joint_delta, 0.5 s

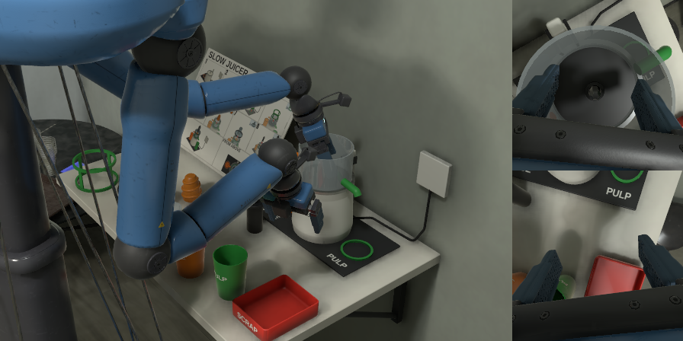R joints 9 -19 127 9 -84 159, 396 -229 186, 42 9 -90, 23 -97 0, 94. L joints -32 40 53 8 -70 159, 624 -158 199, 26 -31 -91, -78 -62 -1, 89. Torso joints 765. Base. Camera -670 -1006 1108, 66 55 -52, 64 -77 0

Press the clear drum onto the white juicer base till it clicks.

R501509496500493500500 L502503447510542488505 T498 B500500500
